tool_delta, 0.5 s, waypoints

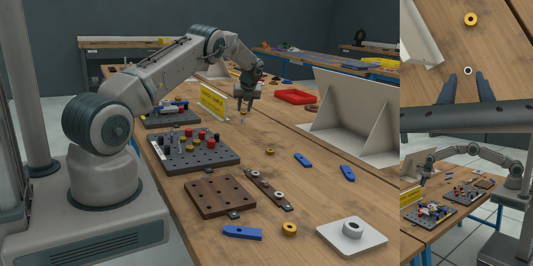R 207 382 1211, 1 91 41, 100 1 -3, 32. Base. Camera 460, 1 39 92, 100 -3 0

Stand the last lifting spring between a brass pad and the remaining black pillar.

R493503551500502499500 B500500500
